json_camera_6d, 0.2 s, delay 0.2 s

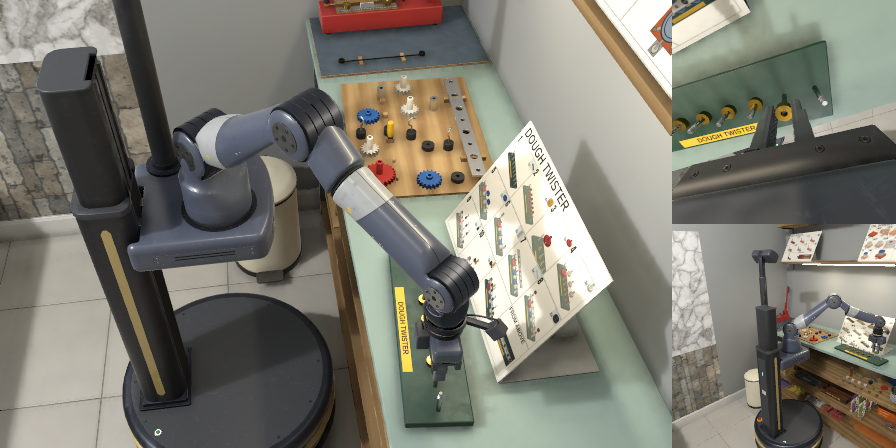R 177 248 1274, 2 70 71, 4 71 -70, 21. Base. Camera 1162, -2 -70 -71
{"arm": {"position": [0.177, 0.248, 1.274], "rotation": [0.999, -0.040, 0.012, 0.037, 0.711, -0.702], "gripper": 0.021}, "base": [0.000, 0.000, 0.000]}

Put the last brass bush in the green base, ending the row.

{"arm": {"position": [0.177, 0.256, 1.281], "rotation": [0.999, -0.040, 0.012, 0.037, 0.711, -0.703], "gripper": 0.017}, "base": [0.000, 0.000, 0.000]}
